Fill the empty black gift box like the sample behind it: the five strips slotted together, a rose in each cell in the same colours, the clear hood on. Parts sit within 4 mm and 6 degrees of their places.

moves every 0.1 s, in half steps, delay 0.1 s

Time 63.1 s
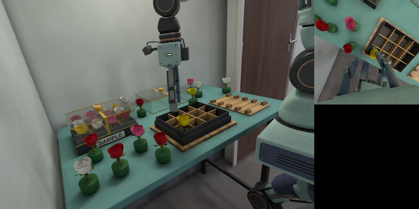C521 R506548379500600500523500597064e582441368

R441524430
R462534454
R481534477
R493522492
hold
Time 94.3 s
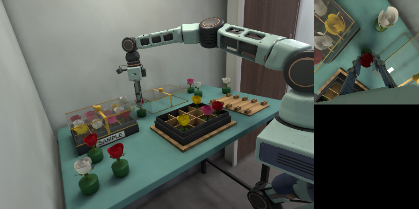C521 R468571458500600500496500600038e553501434

R507462495
R524440485500502500500
R544430475500506500500
R566434465500508500500e576438509
R579446454498508501500e588440508
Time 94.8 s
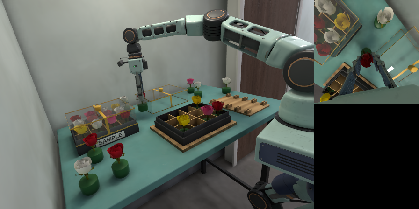C521 R475558454500600500499500600037e564489434

R584464450498510501500e592444503
R590474448497510499500e592446496
R592482447497510499500e590450491
R591484446497510499500e590452484
R593484445497512499500e589456476
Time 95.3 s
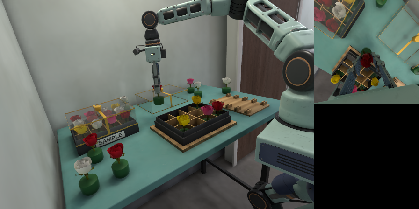C521 R499551440499600501508499600037e589474432

R593484445497512499500e589458470
R592486447497510499500e585464465
R592486447499510498500e584468463
R586492450499510498500
R575504456497508499500
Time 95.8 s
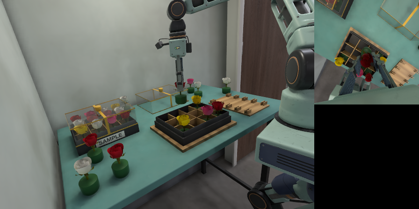C521 R524547425499600501518499598037e613463422

R552518468497506499500
R526526484
R508520493
hold
hold
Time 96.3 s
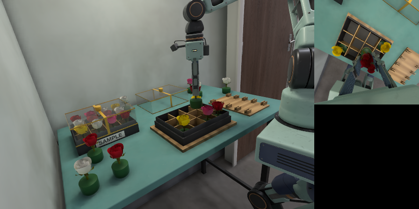C521 R533552419500600500522500598037e620463419

hold
R501520504
R503540503
R501552502e492514518
R500556500
